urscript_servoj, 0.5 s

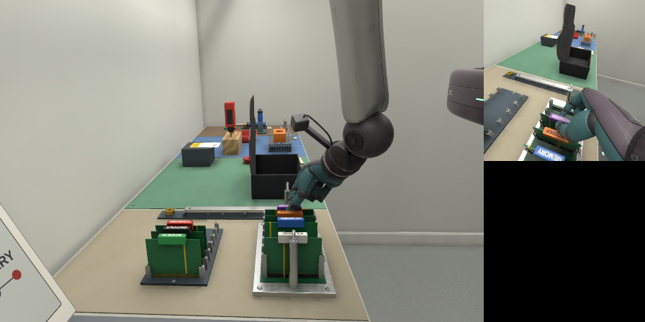R joints -17 65 0 124 61 -49 56, 434 -23 95, 49 6 -87, 8 -100 -2, 2, tips 18 34 124, 17 58 125, 6 45 63, -10 43 56, -22 41 51. Torso joints 905. Base. Camera 410 645 385, 18 -95 -27, -98 -17 -3
servoj([-0.3007, 1.1360, -0.0048, 2.1692, 1.0566, -0.8518, 0.9846])
rq_move(249)
set_thumb([0.018, 0.034, 0.124])
set_index([0.017, 0.058, 0.125])
set_middle([0.006, 0.045, 0.063])
set_ring([-0.010, 0.043, 0.056])
set_little([-0.022, 0.041, 0.051])
set_torso([0.905])
set_base([0.000, 0.000, 0.0000])

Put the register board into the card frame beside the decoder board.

servoj([-0.3101, 1.0071, -0.0109, 2.2065, 1.1365, -0.8023, 0.8746])
rq_move(241)
set_thumb([0.018, 0.032, 0.124])
set_index([0.017, 0.060, 0.125])
set_middle([0.006, 0.044, 0.064])
set_ring([-0.010, 0.043, 0.058])
set_little([-0.021, 0.041, 0.051])
set_base([0.000, 0.000, 0.0003])
